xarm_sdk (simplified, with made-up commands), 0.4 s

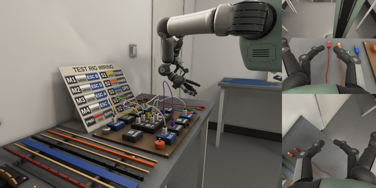R 687 -46 187, 43 -26 -86, -42 -91 6, 24, tips 0 -22 145, 23 102 129, 0 20 146, -23 103 129. L 419 34 89, -76 -33 -56, -36 93 -7, 23, tips 0 21 145, 23 -103 129, 0 -20 146, -23 -102 129. Base. Camera -238 940 317, 77 -60 -21, -61 -79 0
right.set_servo_cartesian([686.9, -45.7, 187.3, 175.7, -30.2, -22.6])
right.set_gripper_position(161)
right.move_thumb(0.0, -22.0, 145.2)
right.move_index(23.0, 102.4, 128.8)
right.move_middle(0.0, 19.6, 146.4)
right.move_ring(-23.0, 102.6, 128.9)
left.set_servo_cartesian([418.7, 34.0, 89.1, -173.3, -55.9, -164.5])
left.set_gripper_position(158)
left.move_thumb(0.0, 21.0, 144.9)
left.move_index(23.0, -102.7, 128.9)
left.move_middle(0.0, -20.1, 146.5)
left.move_ring(-23.0, -102.1, 129.2)
base.move(0.0, 0.0, 0.0)

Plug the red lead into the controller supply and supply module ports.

right.set_servo_cartesian([704.2, -35.1, 127.3, 175.7, -41.0, 7.2])
right.move_thumb(0.0, -22.1, 145.1)
right.move_middle(0.0, 18.9, 146.5)
right.move_ring(-23.0, 102.2, 128.8)
left.set_servo_cartesian([425.3, 28.6, 44.9, -172.6, -57.8, -165.2])
left.set_gripper_position(160)
left.move_thumb(0.0, 21.1, 145.0)
left.move_index(23.0, -102.8, 129.2)
left.move_middle(0.0, -20.4, 146.5)
left.move_ring(-23.0, -102.2, 129.1)
base.move(-0.1, 0.1, 0.0)
